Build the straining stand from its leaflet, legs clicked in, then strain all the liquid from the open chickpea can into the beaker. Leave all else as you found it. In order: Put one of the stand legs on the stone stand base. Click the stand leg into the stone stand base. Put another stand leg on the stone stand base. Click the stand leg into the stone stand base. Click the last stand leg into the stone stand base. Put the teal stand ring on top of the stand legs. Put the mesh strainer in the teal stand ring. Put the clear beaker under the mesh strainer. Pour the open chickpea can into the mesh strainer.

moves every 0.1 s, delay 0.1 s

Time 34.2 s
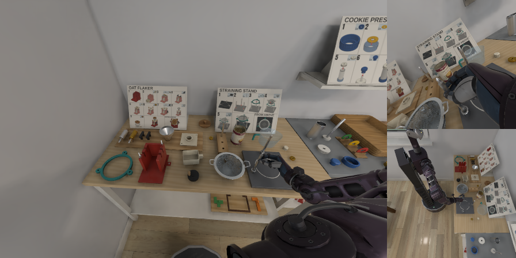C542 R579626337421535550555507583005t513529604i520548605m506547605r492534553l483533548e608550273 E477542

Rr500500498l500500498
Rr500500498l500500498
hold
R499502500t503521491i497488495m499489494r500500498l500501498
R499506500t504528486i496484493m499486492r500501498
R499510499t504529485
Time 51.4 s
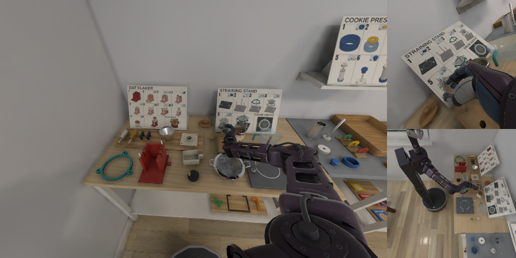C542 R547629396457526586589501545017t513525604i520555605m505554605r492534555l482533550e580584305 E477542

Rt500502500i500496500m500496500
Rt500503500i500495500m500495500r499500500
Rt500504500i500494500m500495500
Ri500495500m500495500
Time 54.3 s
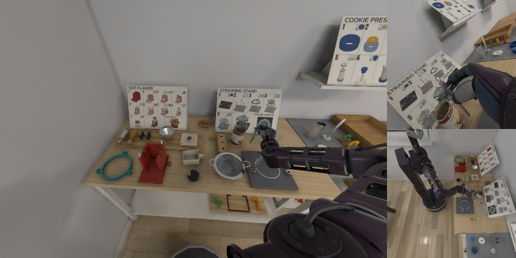C542 R583606366468527591594501533006t513528604i520547605m506547605r492536547l482535543e606555279 E477542

R545503460499505499500
R545505461500504500500
R545507461500504500500
R545508460499505500500
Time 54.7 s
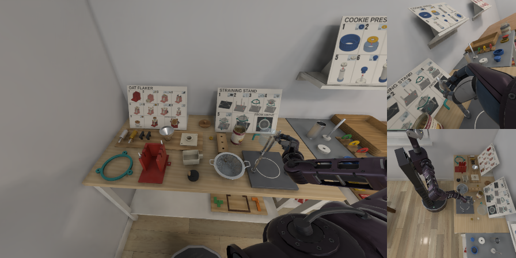C542 R600607351474528592596500527006t513528604i520547605m506547605r492536547l482535543e609545269 E477542

R543510462499505499500
R540513465499505499500
R530519474
R515523486500502500500
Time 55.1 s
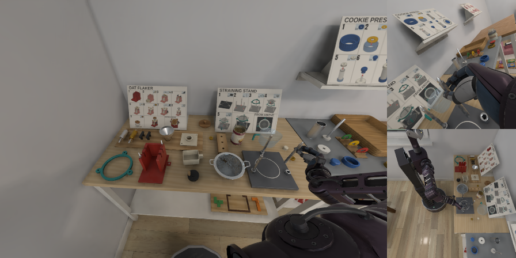C542 R617611336479529594598500522006t513528604i520547605m506547605r492536547l482535543e609541265 E477542

R504521496
R499512500
hold
hold
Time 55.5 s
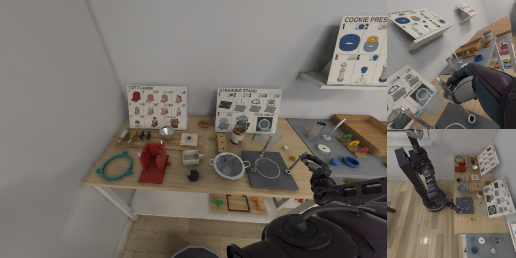C542 R621618333481528594598500520006t513528604i520547605m506547605r492536547l482535543e609545268 E477542

hold
hold
R499500500
hold
R499502500
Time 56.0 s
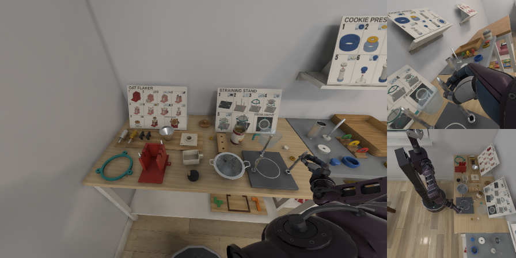C542 R621618333481528594598500520006t513528604i520547605m506547605r492536547l482535543e609545268 E477542

R500505500499500500500
R500508500498500500500
R500508500498500500500
R499508500
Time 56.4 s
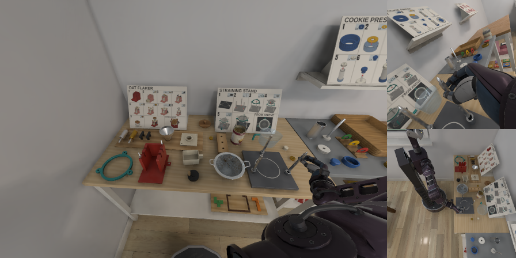C542 R622621333481530594598501520006t513528604i520547605m506547605r492536547l482535543e609546269 E477542

R499507500
R499505500
hold
hold
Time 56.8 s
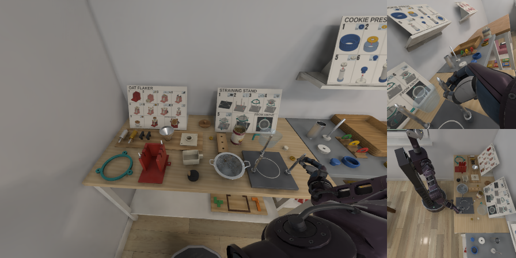C542 R622623333481530593598501520006t513528604i520547605m506547605r492536547l482535543e609548270 E477542

hold
hold
hold
R498500501
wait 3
R498505500t502519493i498492497m499491495
R498510500t503528487i497487494m499486492
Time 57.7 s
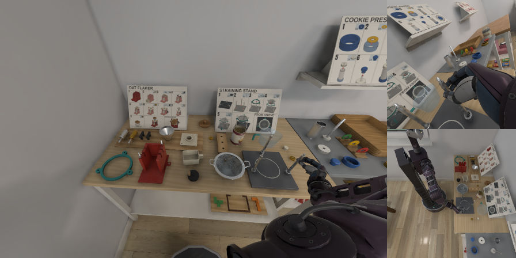C542 R622623333481530593598501520006t513528604i520547605m506547605r492536547l482535543e609549271 E477542

R498513500t504531484i497485493m498485491
R499513500
R499512500
R499512500t501530484
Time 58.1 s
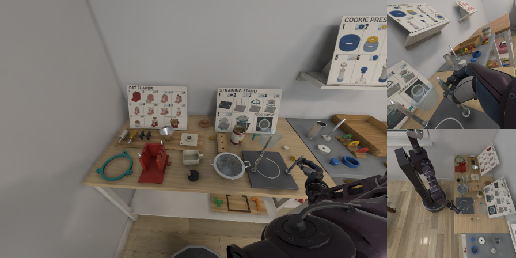C542 R622627333481530594598500520005t515529604i522547605m506546604r492536547l482535543e608552273 E477542

R499511501
hold
Rt500530485m496486493
hold
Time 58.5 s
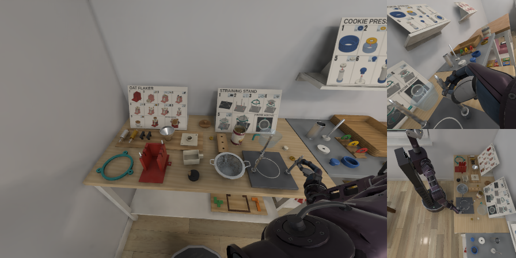C542 R622628334481529594598500520005t518529604i524547605m508547604r492536547l482535543e609554275 E477542

hold
R499504502
R499500502
R499497502
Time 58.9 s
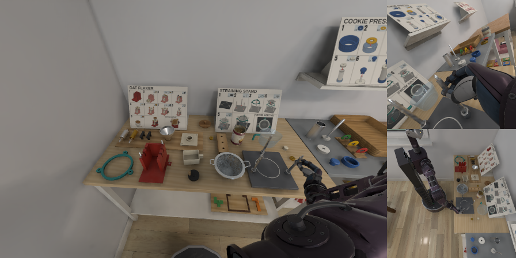C542 R622628333481529594598500520005t519529604i524547605m506546605r492536547l482535543e609554275 E477542

R499495502
R499495502
hold
hold
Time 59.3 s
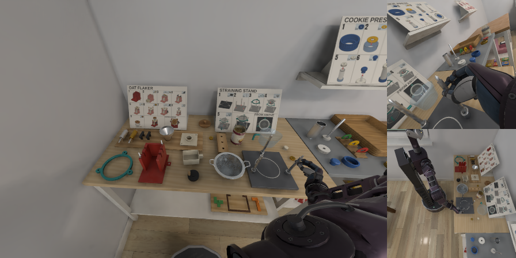C542 R622628333481531593598501520005t517529604i523547605m506546605r492536547l482535543e608552273 E477542

Rt501524490i495488496m499490495
Rt500508498i498496499m500496499
Rt500499500i500501500m500501500
Rt500497499i501503499m500504500
Rt501496500i502506500m500506500
Rt499489500i500513500m500514500r500500503l500500501
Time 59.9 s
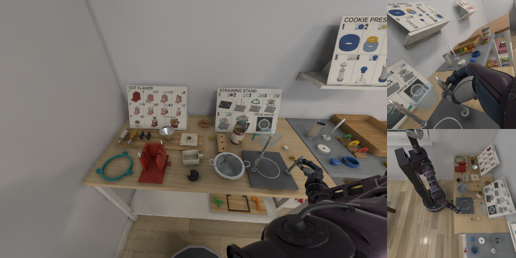C542 R622627333481531593598501520009t516526605i523548605m506548605r492536547l482535543e608552273 E477542

Rt497491500i498511500r500499503l501498505
Rt497495500m500508500r500498506l500499503
Ri497502500r500500503
Rt499501500r500500503l501499502
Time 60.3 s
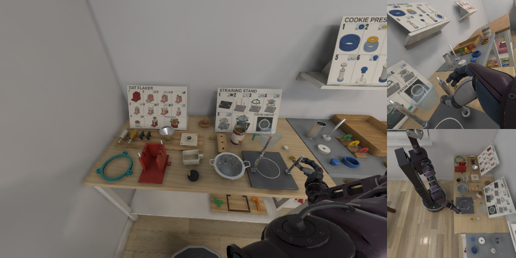C542 R622627333481530593598501520030t514517604i522560605m506561605r492535551l482533546e608552273 E477542

R499499498r500500502l501499503
R501496489e502496494
R502491479499501501500t499494500i500506500m499506500r500500502e503489488
R500481474499506504500t499491500i500509500m499508500r500500501l500500501e504478480
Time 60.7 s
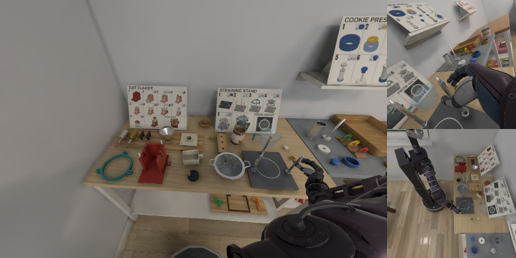C542 R622627332481530593598501520030t513518604i520561605m506561605r492534554l482533549e608551272 E477542

R496473476497512507500
R490468485497516510500t500496500i500504500
R487469493497517511500i500501500
R485472501498516513500
